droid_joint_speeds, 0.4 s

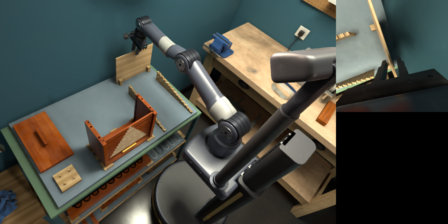R joints 1 77 9 0 79 -91, 802 -6 239, 24 0 -97, 97 1 24, 28. Torso joints 580. Base. Camera -63 687 1146, 36 -49 -79, -65 -74 17

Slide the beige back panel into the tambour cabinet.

[0.00, 0.02, -0.03, 0.00, 0.01, 0.00, 1.00, 0.000, 0.000, 0.000, 0.000]
